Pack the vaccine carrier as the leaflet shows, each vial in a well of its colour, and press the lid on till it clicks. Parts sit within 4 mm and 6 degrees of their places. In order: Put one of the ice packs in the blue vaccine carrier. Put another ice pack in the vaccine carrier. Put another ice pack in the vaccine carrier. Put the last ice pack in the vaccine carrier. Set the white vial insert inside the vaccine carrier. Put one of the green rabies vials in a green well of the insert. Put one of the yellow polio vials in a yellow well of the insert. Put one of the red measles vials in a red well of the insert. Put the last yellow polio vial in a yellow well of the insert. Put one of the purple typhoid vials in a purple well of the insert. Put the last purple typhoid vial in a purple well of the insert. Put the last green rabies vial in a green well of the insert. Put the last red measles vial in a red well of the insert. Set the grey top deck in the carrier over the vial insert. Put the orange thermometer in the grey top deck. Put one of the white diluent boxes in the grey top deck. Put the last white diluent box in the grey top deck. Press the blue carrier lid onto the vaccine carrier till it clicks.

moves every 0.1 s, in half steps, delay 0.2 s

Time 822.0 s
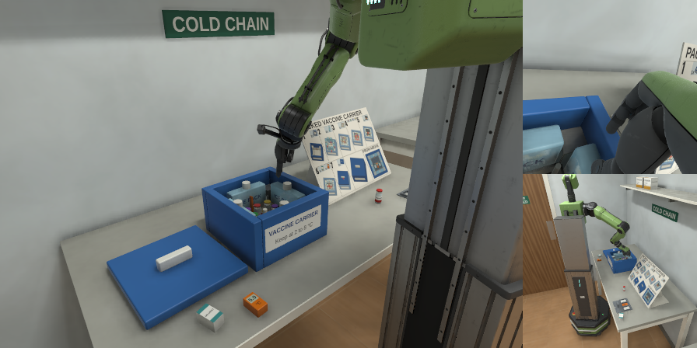C522 R512590484480597511513491599020t515522624i515572626m506543574r490540566e556496489

R504500505
hold
hold
B500500495
B500500481
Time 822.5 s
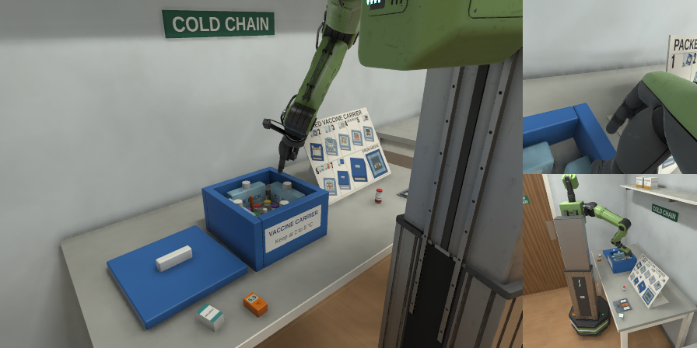C522 R513590486476596512519493598020t515522624i515572626m506543574r490540566e555494490

R503500501 B500500462
B500500447
B500500441
B500500445
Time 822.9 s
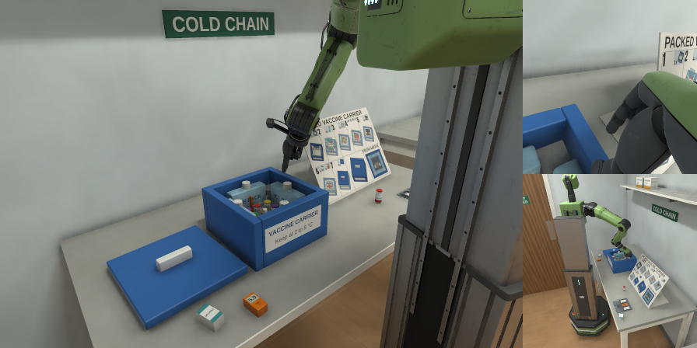C522 R519590489477596513524493597020t515522624i515572626m506543574r490540566e561494491

B500500457
B500500476
B496500492
R497500497 B486500500
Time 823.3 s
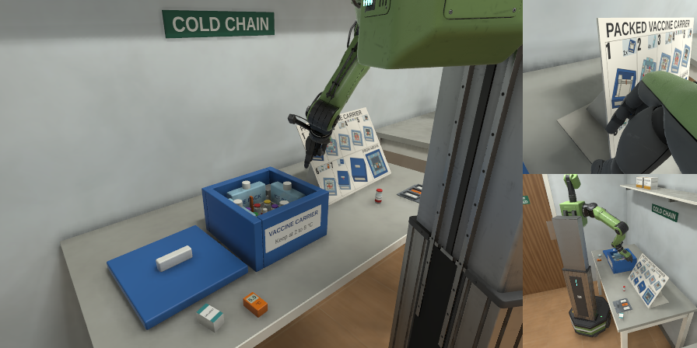C522 R539590496479596517540493592020t515522624i515572626m506543574r490540566e581494491

B472500499
B458500496
B447500494
B439500493
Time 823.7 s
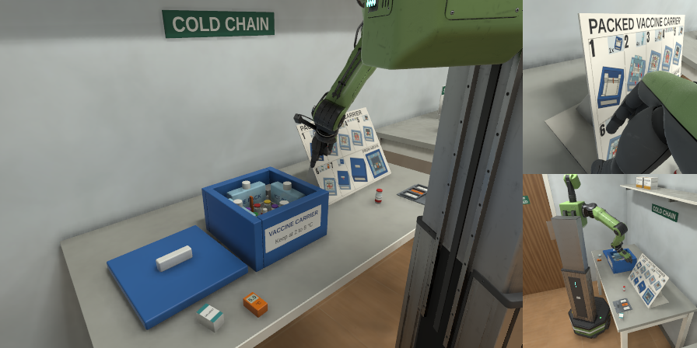C522 R546591497480597517540492591020t515522624i515572626m506543574r490540566e592494492

B436500492
B437501492
B441501492
B449500495
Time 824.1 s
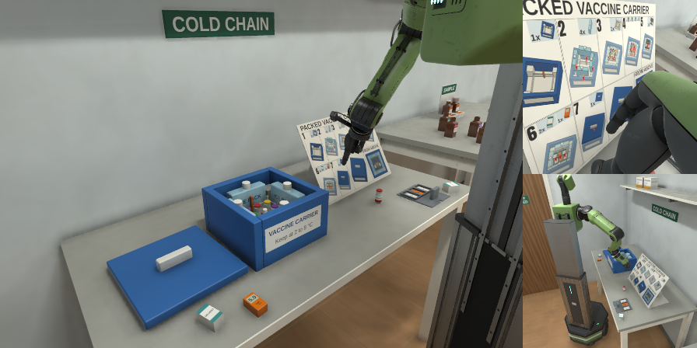C522 R575590500480596517542493590020t515522624i515572626m506543574r490540566e620494494

B459500497
B472500497
B487500498
hold
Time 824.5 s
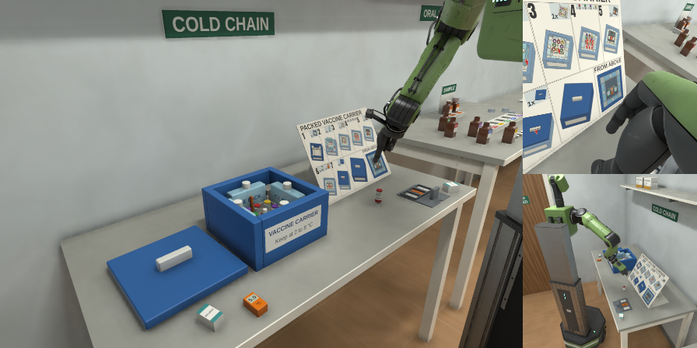C522 R597590502480596517544493590020t515522624i515572626m506543574r490540566e639494495

hold
R496518500498498495500 B499500500
R503540501495500494500
R510570502495514498500
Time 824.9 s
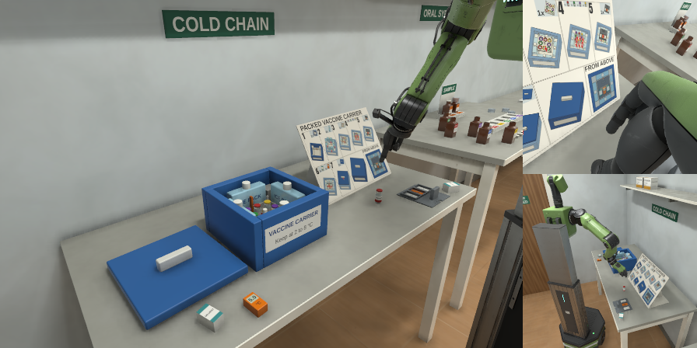C522 R598591502481597517543493590020t515522624i515572626m506543574r490540566e641495494

R507590501495528502500
R498582496496532506500
R494556496499528507500
R497528497501518506500
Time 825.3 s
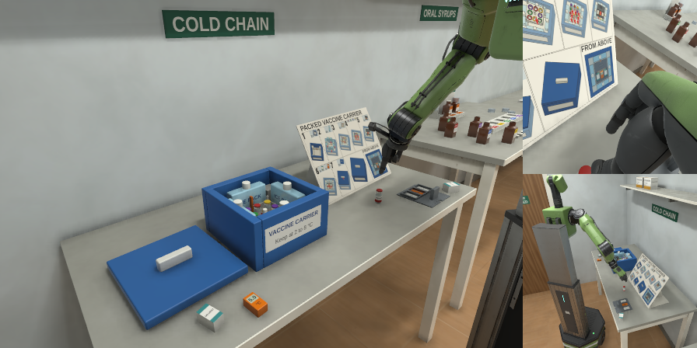C522 R600606502483597515554496584020t515522624i515572626m506543574r490540566e646513482

hold
R504500500
hold
R500500500
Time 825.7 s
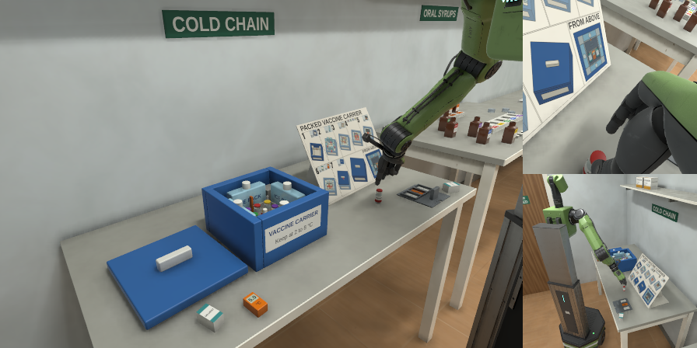C522 R599611502482597517563498578020t515522624i515572626m506543574r490540566e646517479

R497510499499500498500
R500522500497502499500
R500536500496502500500
R501542502495504498500t500504500i500495499
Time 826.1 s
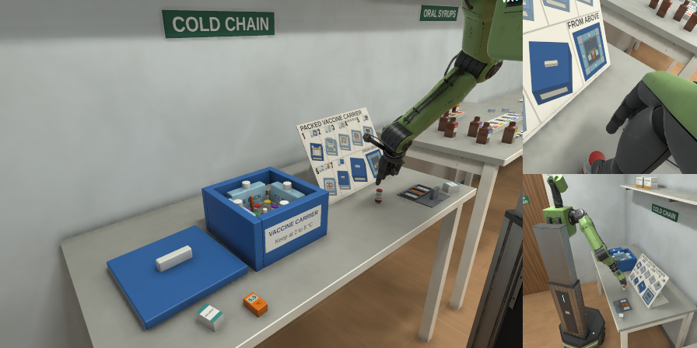C522 R599613502482597517563498578020t515522624i515572626m506543574r490540566e645519477

R500538500i500494499
R499526498497502499500t500504500i500495500
R499514498t500504500i500496500
Ri500496500
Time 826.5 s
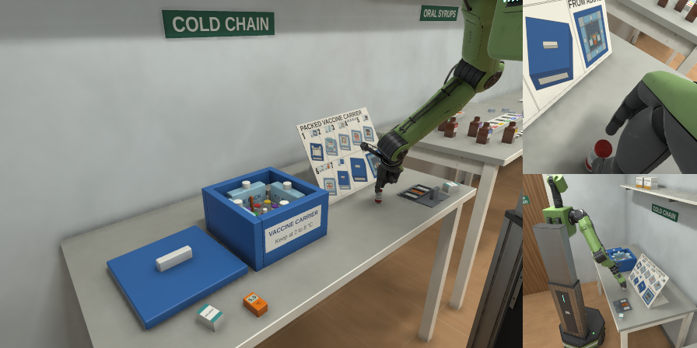C522 R599621502483598514565500576015t515525624i515567625m506543574r490540566e643524473

R500500500500500500500t500503500i500495500
Rt500504500
Ri501495500
Rt500502499i501497499
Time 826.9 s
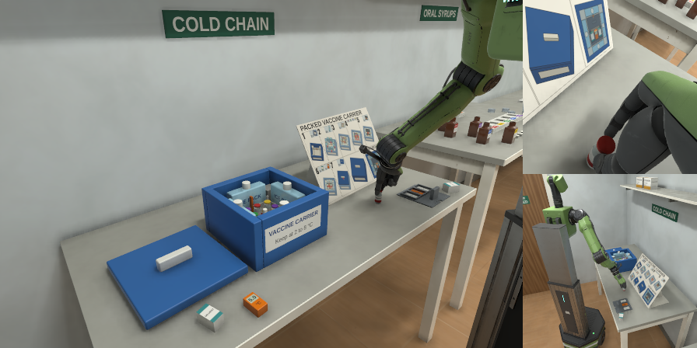C522 R599622502484598514565500576009t515529624i515563625m506543574r490540566e643525473

Rt500506498i501493497m500500498r500500498
Rt501511497i501489496m500500497r500500497
Ri501490497m500500497r500500497
Rm500500497r500500497
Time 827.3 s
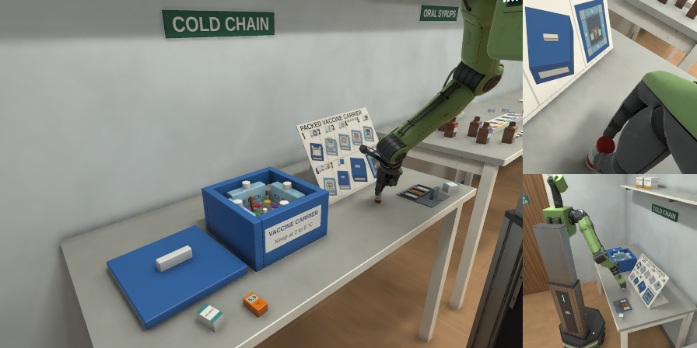C522 R599622502484598514565500576008t515529624i516561625m506544573r490540564e643525473

R500492500m500500497r500500497
R500478500503496501500m500500497r500500497
R487460501501484502500
R464442507498466501500m500500497r500501497
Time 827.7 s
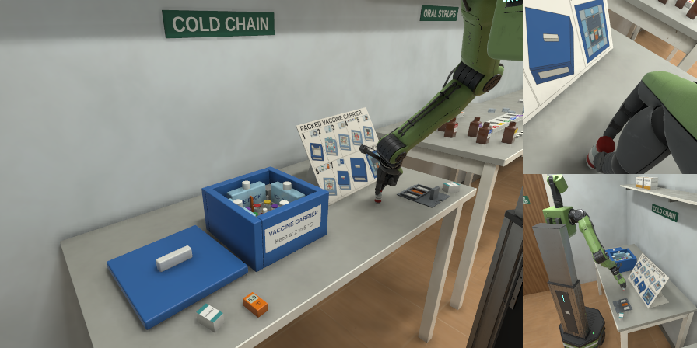C522 R599621502483598514565500576008t515530624i515561625m506544569r490540560e644523474

R438428513498448501500
R415418516498434501500m500500497
R401412514500428500500m500500497r500501499
R391408512504430500500
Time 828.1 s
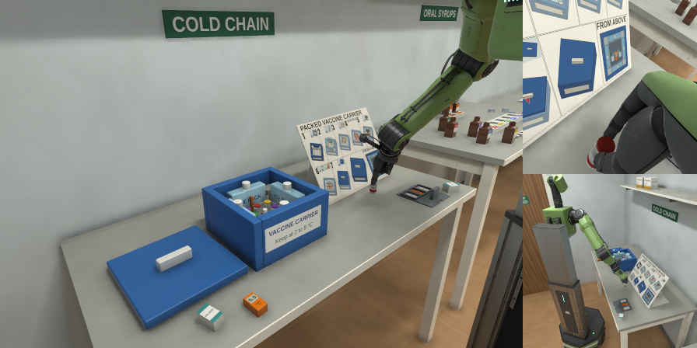C522 R590608504479598508541501591008t515530624i515561625m507544566r490541557e642509487

R393412506508438499500
R401422505515446493500m500501499r499501499
R417434505518454492500
R440450503517466490500
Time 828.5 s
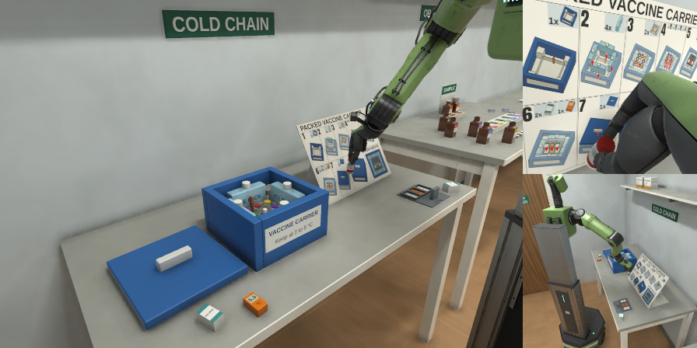C522 R571592506478598501499498600008t515530624i515561625m507544563r490542556e627492501

R465470500514478492500
R485486500507490497500
hold
hold
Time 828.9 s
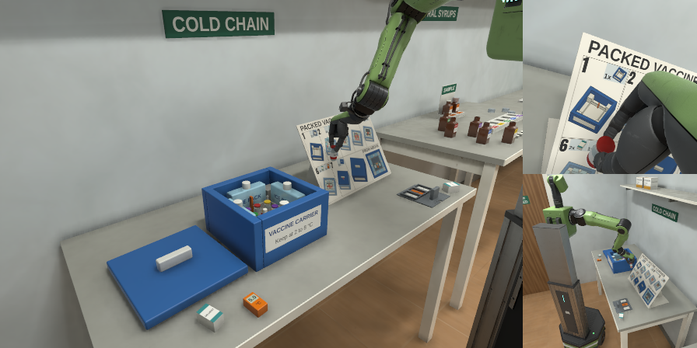C522 R558581506484598508472487595008t515530624i515561625m507545563r489543556e606479506

hold
hold
hold
B500500505
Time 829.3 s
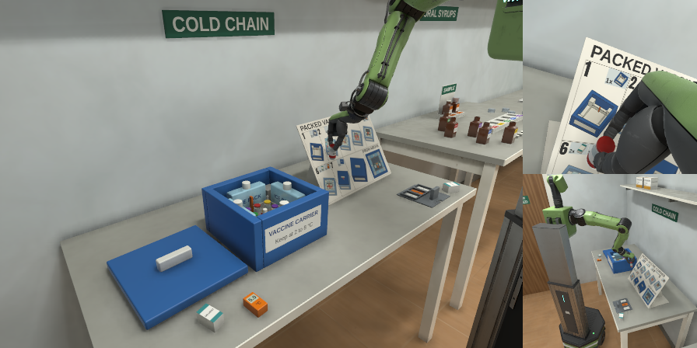C522 R558581507484598508472487595008t515530624i515561625m507545563r489543556e606478506

B500500516
B500500532
R497500499 B500500546
R497500497 B500500557
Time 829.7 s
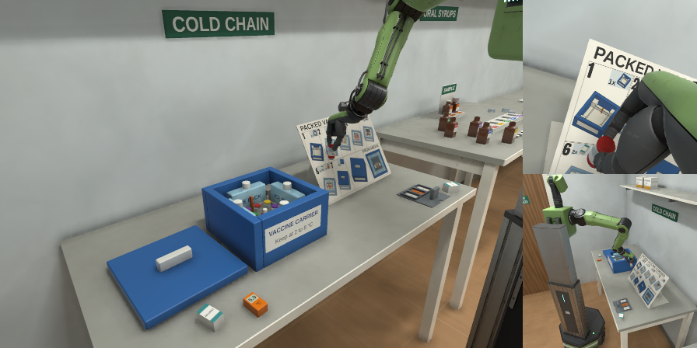C522 R554581505483598508469487594008t515530624i515561625m507545563r489543556e600478505

R497500497 B500500565
B500500573
B500500577
R499498498 B500500578
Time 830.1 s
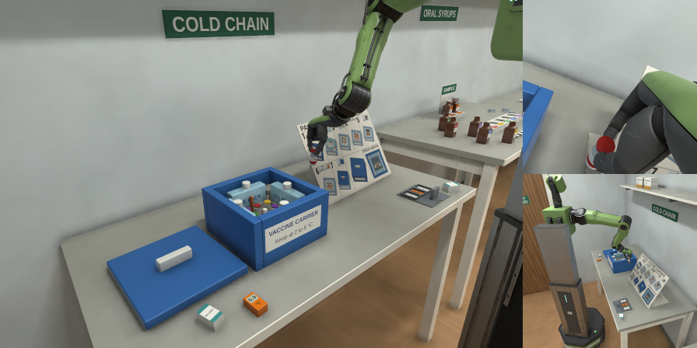C522 R534581490482598505454487588008t515530624i515561625m507545563r489543556e580479499

B500500577
B500500572
B500500566
B500500556
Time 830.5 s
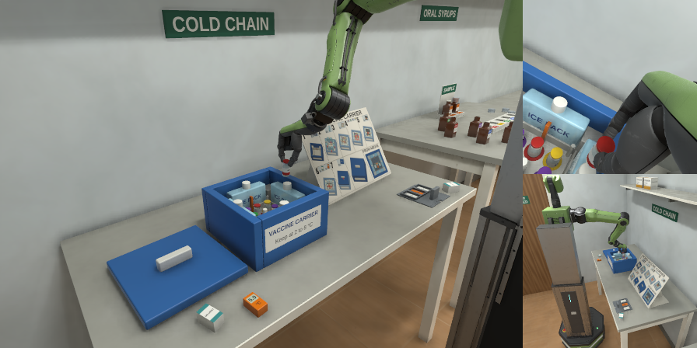C522 R514581470482598501437487577008t515530624i515561625m507545563r489543556e560479489

R503500501 B500500545
B500500531
R501500502 B500500517
R502498504
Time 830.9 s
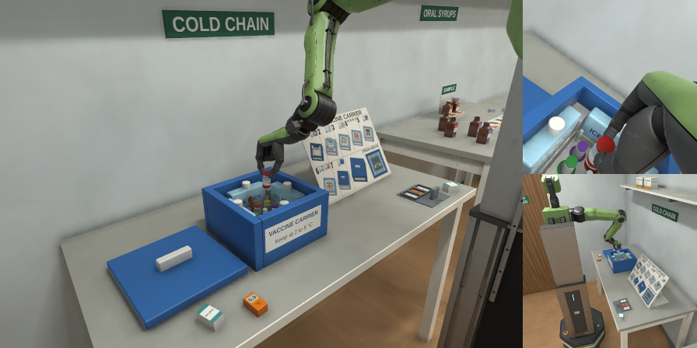C522 R500581448482598498424487564008t515530624i515561625m507545563r489543556e541479475

hold
hold
hold
hold
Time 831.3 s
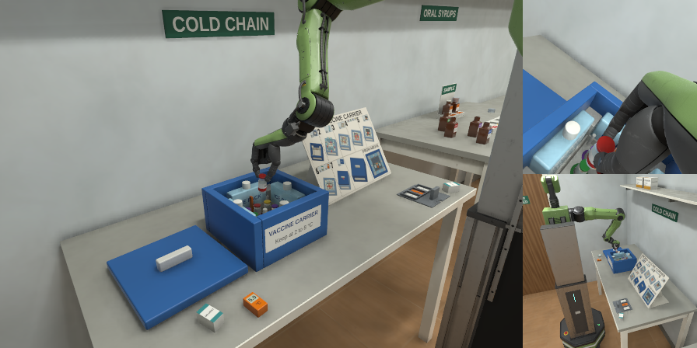C522 R499581447482598498423487563008t515530624i515561625m507545563r489543556e538477473

R494510501493500499500
R487522501488500497500t502511497i501491497
R484530503486494493500
R486536504487486491500
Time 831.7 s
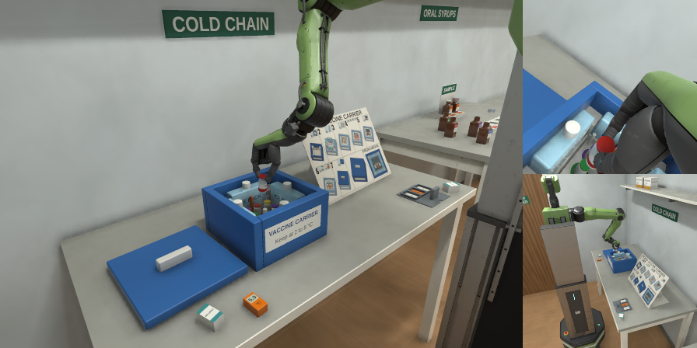C522 R498582447483598495423490563008t515530624i515561625m507545563r489543556e540479474

R485536507490478487500
R488534508492472486500
R488530508494468487500
R492526506495466489500
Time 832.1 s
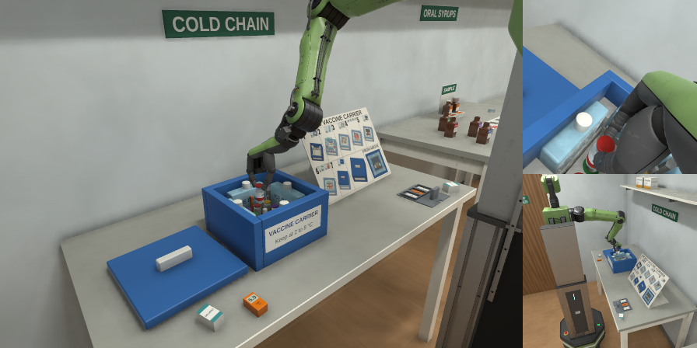C522 R495590448492599485416501555008t516530624i515561625m507545563r489543556e544482476

R496524506491466491500
R500524504488468492500
R507532506484472498500
R513542505485478505500
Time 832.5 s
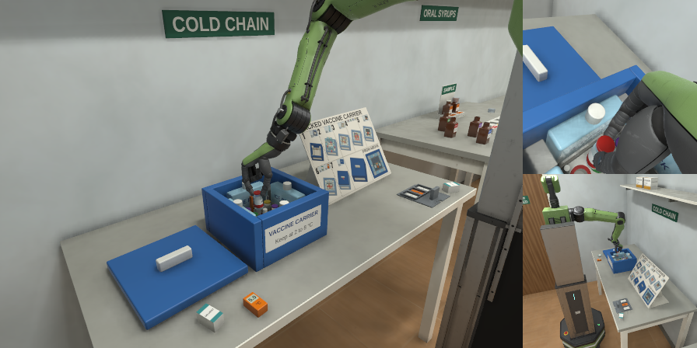C522 R495595449504598479406511533008t516530624i515561625m507545563r489543556e548485477

R515548500492476512500
R509550491503472516500
R503540488509474516500
R500526489511480510500
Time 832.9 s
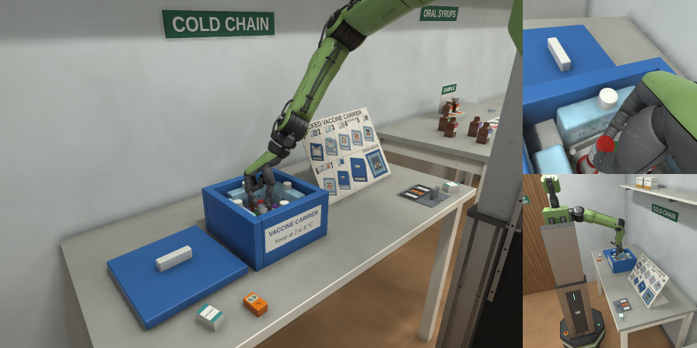C522 R497604449504596473401508514008t516530624i515561625m507545563r489543556e562501478

R498512495507488506500
hold
hold
hold
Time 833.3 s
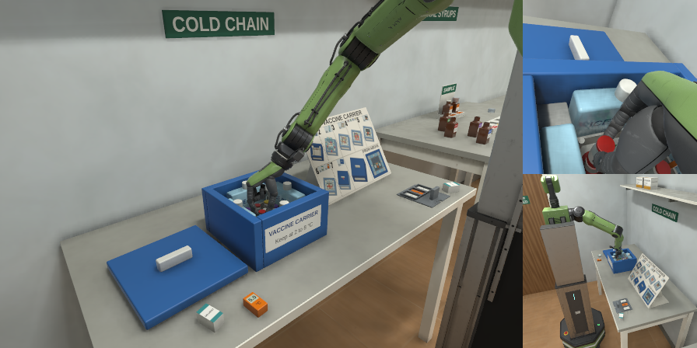C522 R497609448501598478400501502008t516530624i515561625m507545563r489543556e565507476

hold
R501504502
R503508503503502501500
R503514501503506501500
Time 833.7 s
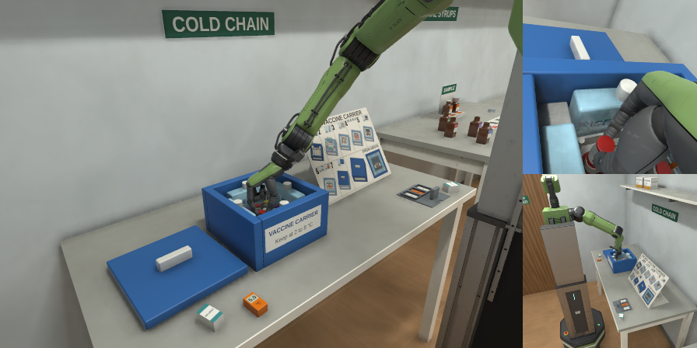C522 R497609448500598478400501502008t516530624i515561625m507545563r489543556e565507476

R502516499501512502500
R500520500500514500500
R500522500500514500500
R500514500500510500500
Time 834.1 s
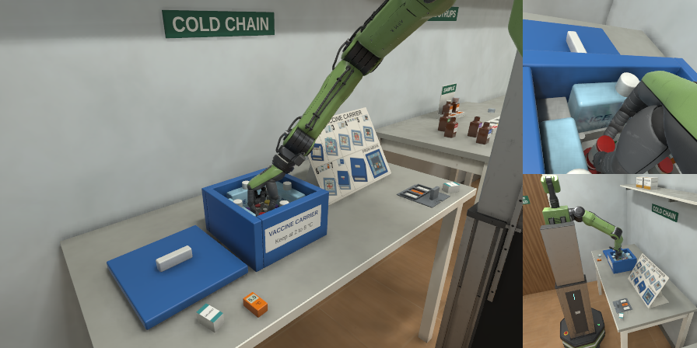C522 R497612448499598479400500507008t516530624i515561625m507545563r489543556e568511474

hold
hold
hold
R501502497t500505499i501495499
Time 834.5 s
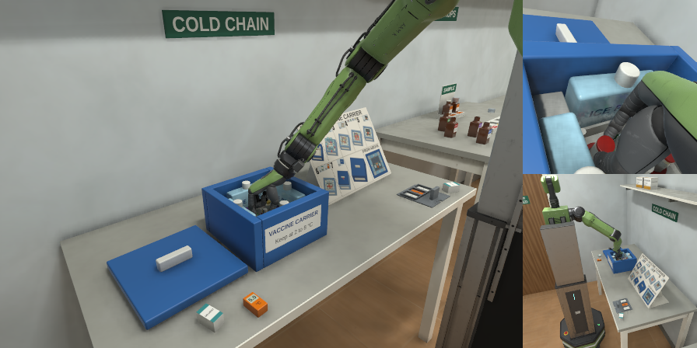C522 R497614448498598480401500513008t516530624i515561625m507545563r489543556e569514473

Rt501500500i500499500
Rt500498500i500501500
R500500500t500497500i500503500
Rt500497500i500504500
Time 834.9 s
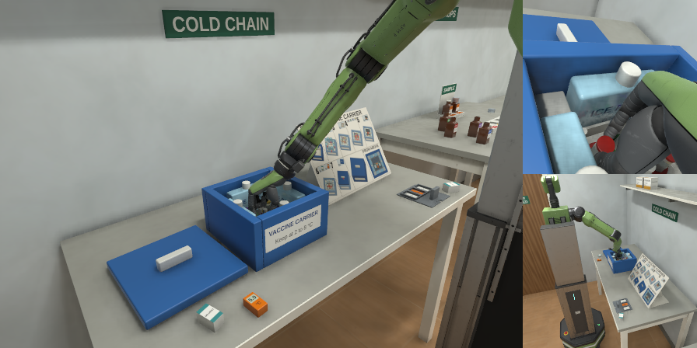C522 R497615448498598480401500513009t516529624i515562625m507545563r489543556e569514473

R500498500
R500486500t500499500i500503500m500499505r500498504
R501472502501500497500t499499500m500499506r500499505
R502464514510502493500i500502500m500500506r501499505
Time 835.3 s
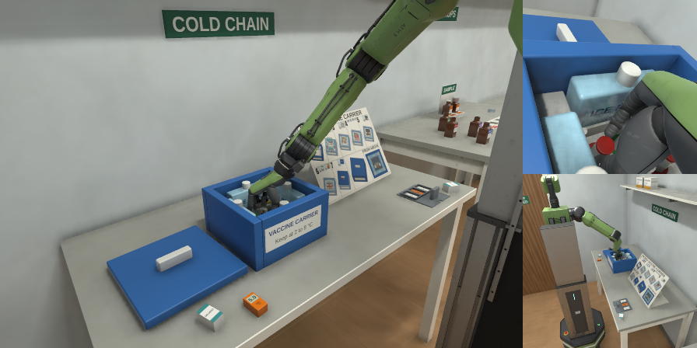C522 R497614448498598479401500513014t516526624i515566625m507545563r489543556e569513473

R505462526518504492500t499496500i499504500m500500502r501499506
R510468526519512494500t500488500i500512500m500500502
R517474523517520494500t500486500i500514500m500500502r500499504
R523478518515526495500m499500505
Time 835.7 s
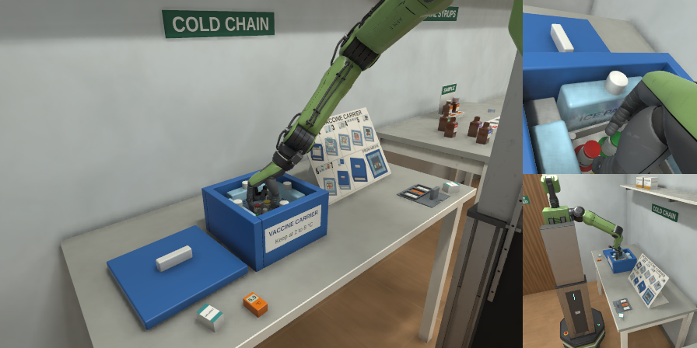C522 R498607452502599488401504515019t515523624i515571625m507544569r490541563e563502478

R527478516512528497500
R528480514509530500500
R528480514507530501500m500500501
R532480512508532503500
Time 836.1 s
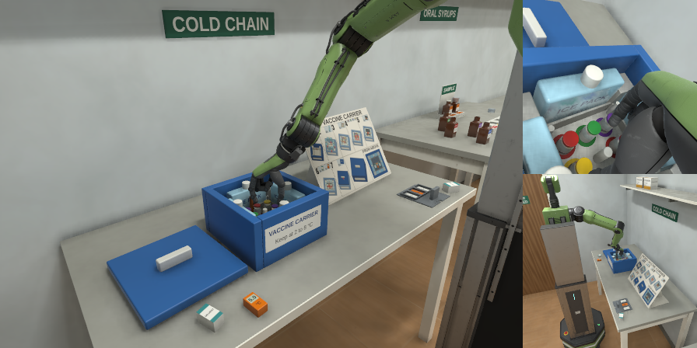C522 R503603456503600497406504534037t515511624i515583625m506544574r490540566e561496480

R536480512506534504500
R542478510503536507500
R548478509501540508500
R556476508500546511500
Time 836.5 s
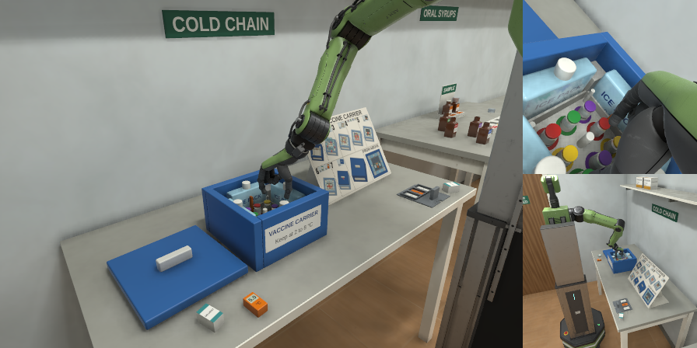C522 R508599458500600501415500553038t515510624i515583625m506544574r490540566e560494480

R565474508498552516500
R570476510494560520500
R567482512488560523500
R553492511488548518500
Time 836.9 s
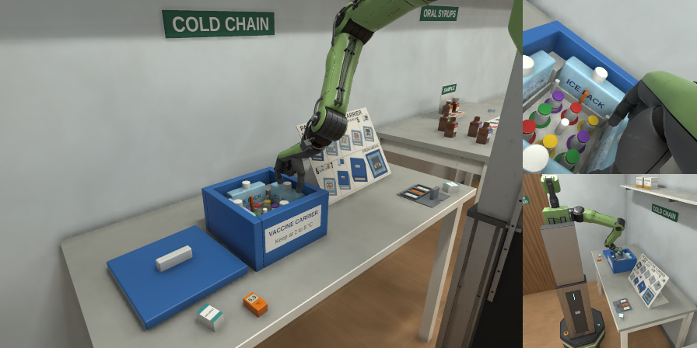C522 R519594460492600502437494577038t515510624i515583625m506544574r490540566e562492482

R535498509492532512500
R517502503496516506500
hold
hold
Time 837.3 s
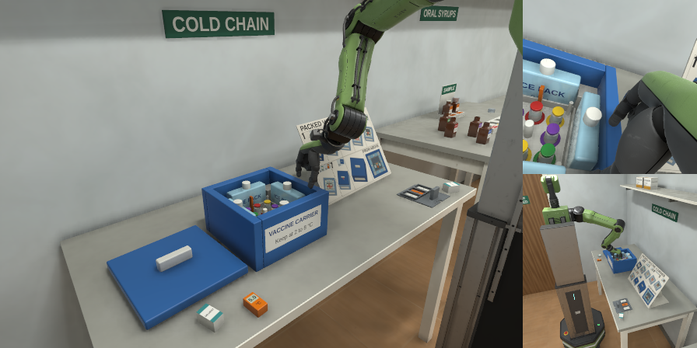C522 R530591463479598500470494595038t515510624i515583625m506544574r490540566e569493483

hold
hold
B500500496
B500500488
B500500477
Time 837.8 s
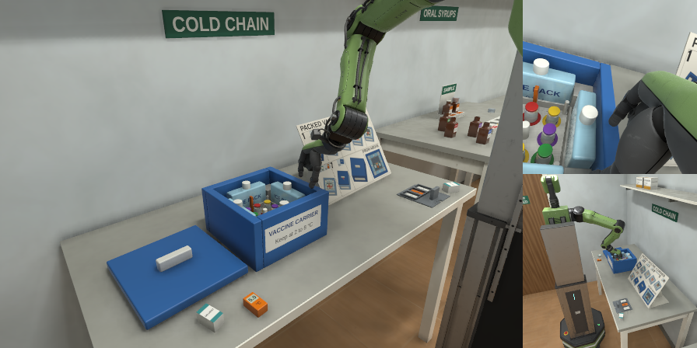C522 R530591463479598500470494595038t515510624i515583625m506544574r490540566e570493483

R503500501 B500500467
B500500457
R503500501 B500500450
R501500502500500500500 B500500442
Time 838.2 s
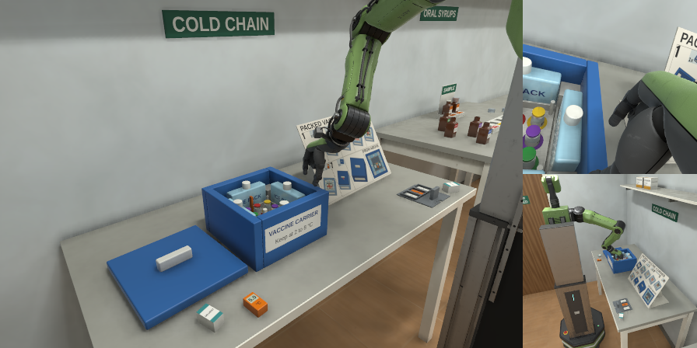C522 R536591469479598501477494597038t515510624i515583625m506544574r490540566e579493488

B500500436
B500500430
B500500425
B500500420
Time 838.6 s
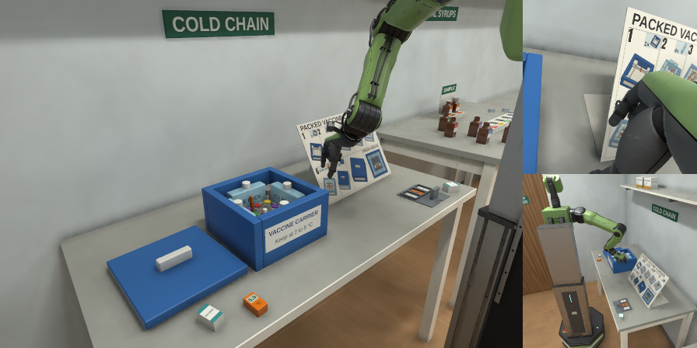C522 R553591484480598505494494600038t515510624i515583625m506544574r490540566e599493494

R502498499 B500500418
B500500415
R502500499 B500500415
B500500415
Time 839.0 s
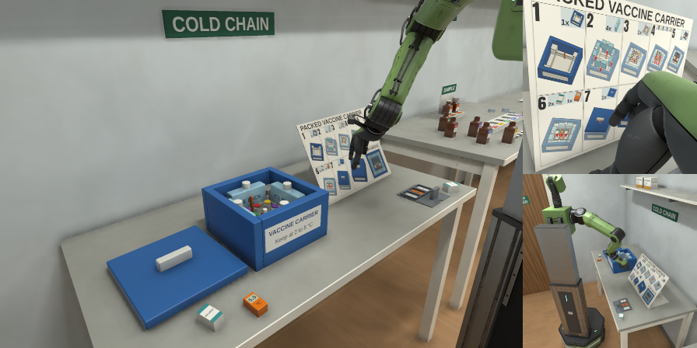C522 R575591496481598509514494599038t515510624i515583625m506544574r490540566e620493497

B500500417
B500500419
B500500423
B500500427
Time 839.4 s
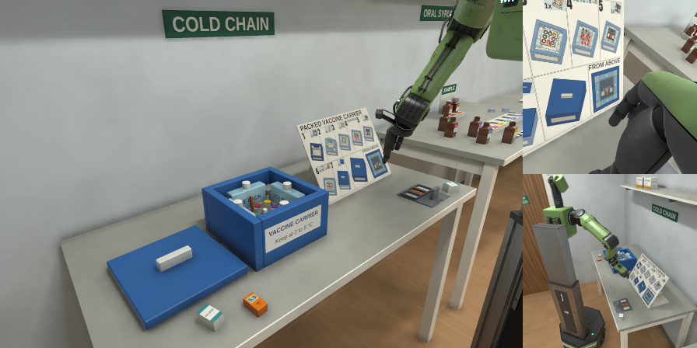C522 R609591506484598514541494591038t515510624i515583625m506544574r490540566e655493494

B500500433
B500500440
R497498499 B500500447
B500500456
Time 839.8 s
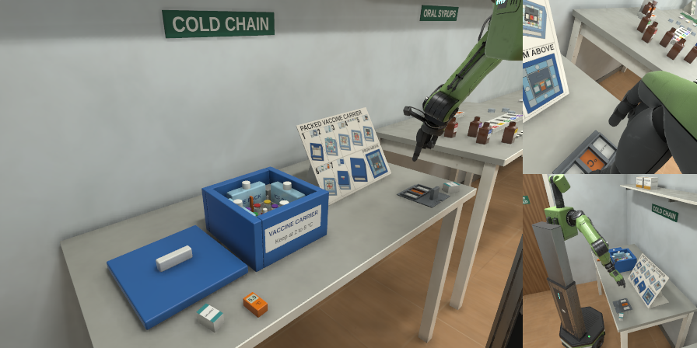C522 R632591507487598516557494582038t515510624i515583625m506544574r490540566e672493488

B500500464
R498500501 B500500473
B500500483
R496500500 B500500493
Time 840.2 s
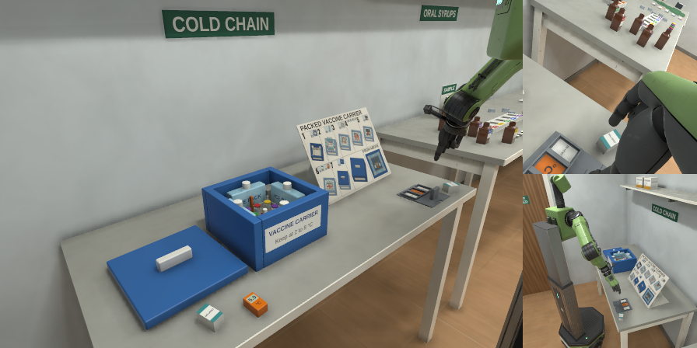C522 R650591505489598518568494573038t515510624i515583625m506544574r490540566e688493480

hold
hold
R500500500
hold
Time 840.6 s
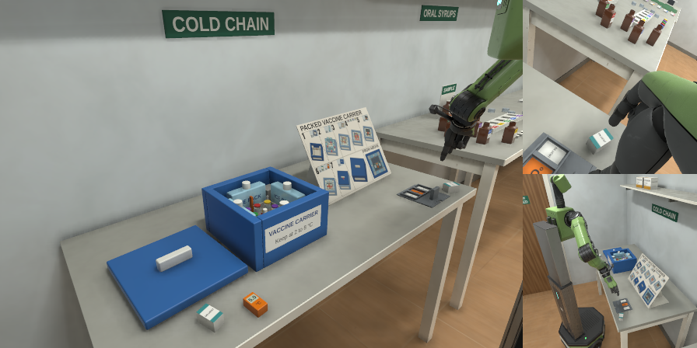C522 R652591504490598518570494572038t515510624i515583625m506544574r490540566e689493479

hold
R500504500
R500516500e500516500
R499530498e499530503
R499536498e499538503
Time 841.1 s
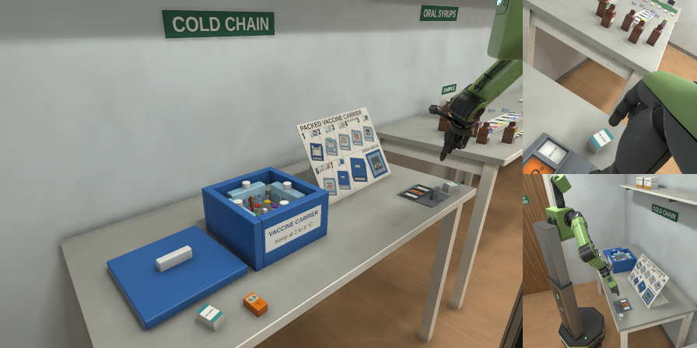C522 R652592504490598518570494572038t515510624i515583625m506544574r490540566e689495479

R500530500e499530503
R500516500e500516500
Re500504500
hold
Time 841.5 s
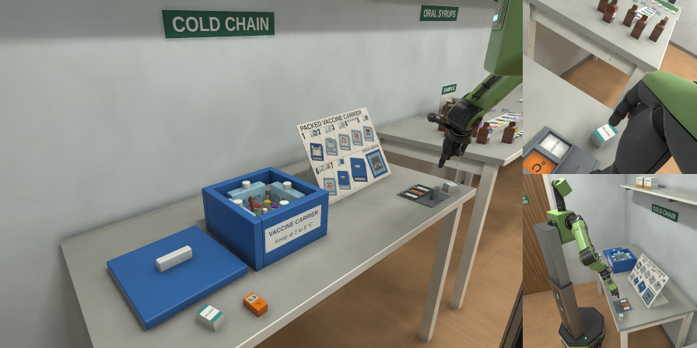C522 R652599505490598518569494572038t515510624i515583625m506544574r490540566e689501479

hold
hold
R496516502497498497500
R495534502494498496500
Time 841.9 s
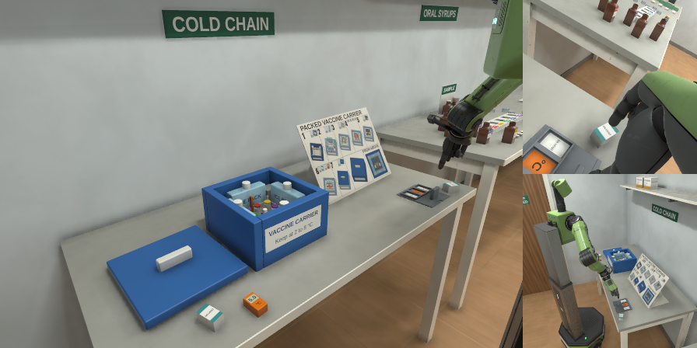C522 R652599504490598518569494572038t515510624i515583625m506544574r490540566e689501479

R491564504492506497500
R486588504491516500500
R486592502492522501500
R490578502495520502500t500505500i500496500
